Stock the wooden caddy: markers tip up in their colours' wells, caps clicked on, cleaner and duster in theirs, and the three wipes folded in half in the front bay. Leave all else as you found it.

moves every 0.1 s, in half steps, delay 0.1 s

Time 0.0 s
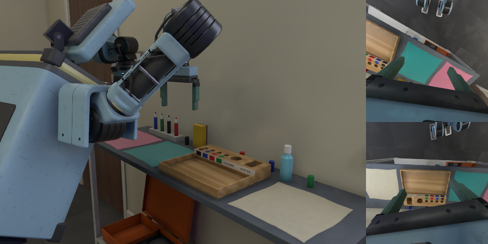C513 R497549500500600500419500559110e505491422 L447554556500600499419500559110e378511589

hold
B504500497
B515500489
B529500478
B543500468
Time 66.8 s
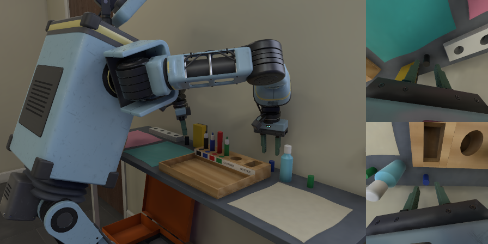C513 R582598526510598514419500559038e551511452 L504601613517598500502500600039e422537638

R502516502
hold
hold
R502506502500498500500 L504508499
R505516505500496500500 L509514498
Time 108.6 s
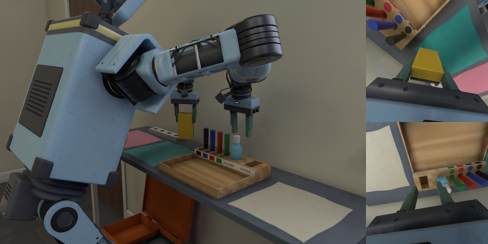C513 R550574507506599511435496576047e540498428 L503578573502600509403500525062e447528623

R499498465500532502500e486526467 L485498462498472502500
R501498464498530502500 L492500462500472500500
R499498463497530504500 L499500463500474500500
R499498465497532504500 L509500465500474500500e522494474
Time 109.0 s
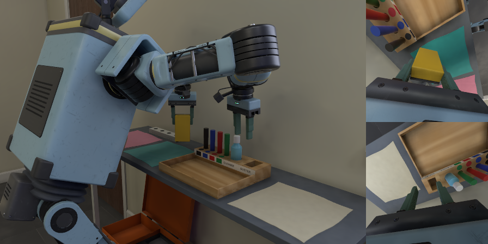C513 R550573499506599508455496589047e537503420 L500578564500600509400500504062e450530620

R499498465497532504500 L511502466500472500500e524482472
R499498465499530504500 L512502464500472500500e524474472
R499500463499530504500 L512502464500474500500e522484472
R499498463497532504500 L513500464498474498500
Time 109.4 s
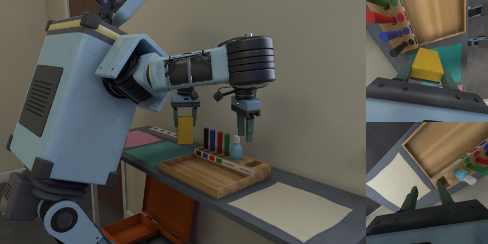C513 R550573491505600506478496597047e534508414 L503578557498600509402499483062e456527614

R499498465497530504500 L513500466498474498500
R499498465497530504500 L513502466500472500500
R499498465497530504500 L512502464500472500500
R499500465497530504497 L511502466500474500500
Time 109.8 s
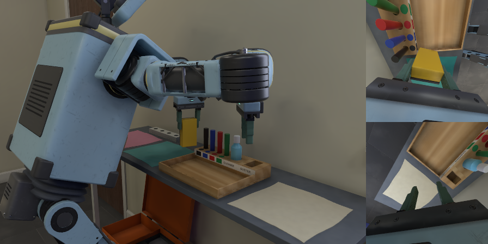C513 R550572484503600503502497600047e530516408 L506579549496600508407500462062e460526607

R500500469500528502497 L510500469500478500500
R499498473500526502497 L510500471500478500500
R499498475498522502500 L510500473500480500500
R499498477498518502500 L507500477500484500500
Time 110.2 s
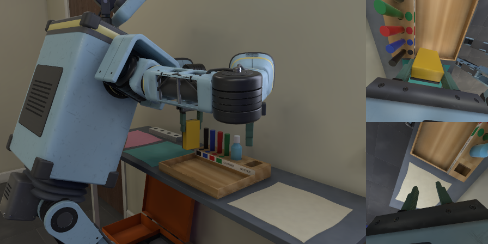C513 R549572477502600501522498597044e526524403 L508579542495600507416500446062e464527600

R500500482500516502500 L506500481500486500500
R499500485500514502500 L505500485500488500500
R500500490498510502500 L504502489500492500500
R499500494500506502500 L504502493500494498500
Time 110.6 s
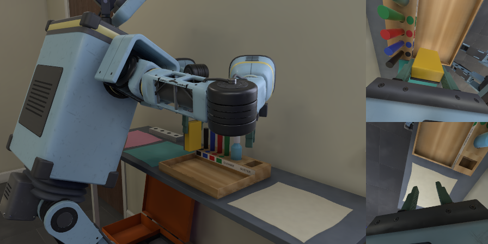C513 R549572473501600500533499594044e523529401 L509579538494600507421500438062e466527596

R501500496500504500500 L501500496
hold
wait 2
B500499500
B500495500
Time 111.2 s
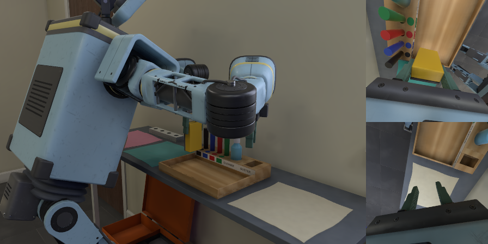C513 R550572472501600500536500593044e522530401 L509579537495600507423500437062e466527595

B500489500
L502500498500500502500 B499484500
B499479500
B500474500
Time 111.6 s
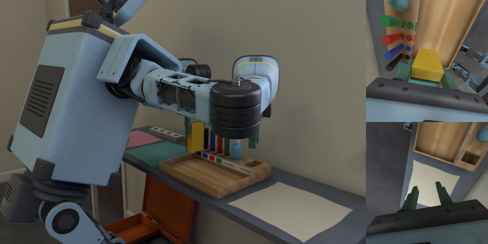C513 R552571469501600500536500593044e525530398 L512579534494600507423500437062e469527592

B500471500
B500468500
B500466500
B500465501
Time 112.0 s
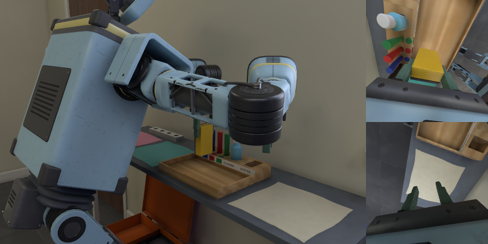C513 R560572459501600500536500593044e533530388 L520579525494600507423500437062e477527582

B500465501
B500465500
B500466500
B500469500
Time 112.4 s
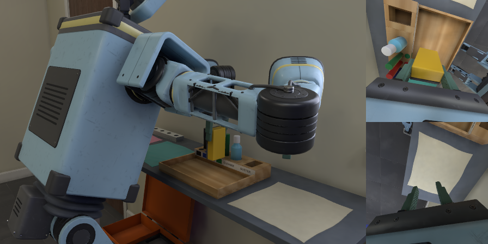C513 R570572447501600500536500593044e543530376 L530579512494600507423500437062e486527570

B500472500
R498498502 B500476500
B500480500
B500485500
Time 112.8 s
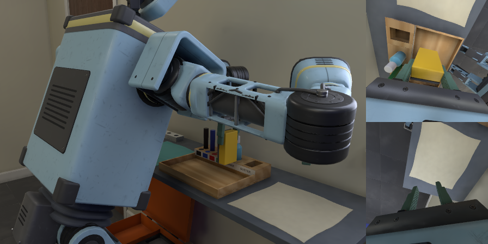C513 R578572437500600500536500593044e551530366 L538579502494600507423500437062e494527560

B500490500
hold
hold
hold
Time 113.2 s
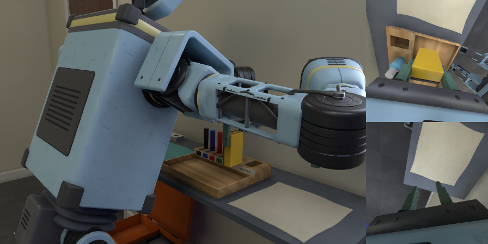C513 R581572433500600500536500593044e554530362 L541579499494600507423500437062e497527557

hold
hold
L509500504
L520500512
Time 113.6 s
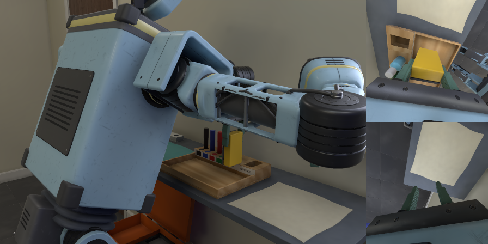C513 R581571434501600500536500593044e554530363 L541579499494600507423500437062e497527557

L531502521
L540502524
L543502527500500498500
L545502530
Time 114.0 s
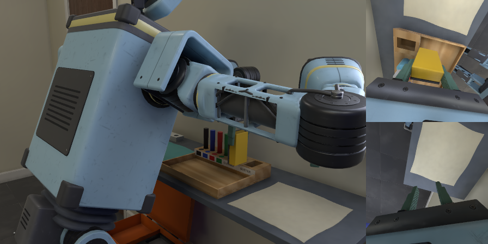C513 R581571434501600500536500593044e554530363 L547579503494600507423499437062e498527556

L545504530
L543504527
L541506529
L537508528
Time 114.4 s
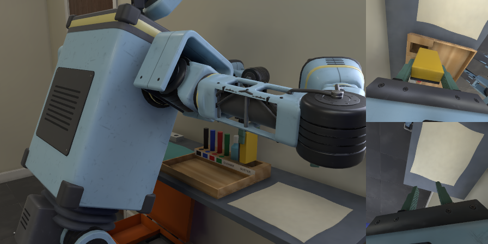C513 R581571434501600500536500593044e554530363 L557580509494600507423500437062e499526553

L523514517
L509518506
L502512502
hold
